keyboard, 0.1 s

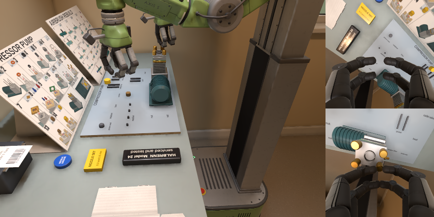R 15 278 909, 12 99 4, -31 0 95, 10, tips 18 -13 131, 18 13 131, -18 6 130, -18 -7 130. L -131 271 602, 0 100 0, -69 0 73, 15, tips 19 15 131, 18 -16 131, -18 -15 130, -18 15 130. Base. Camera 1278, 0 55 84, 100 0 0

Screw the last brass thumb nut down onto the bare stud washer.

R> a1 s4 e12 x10 thumb 0 1 0 middle 0 -2 -1 ring 0 1 0
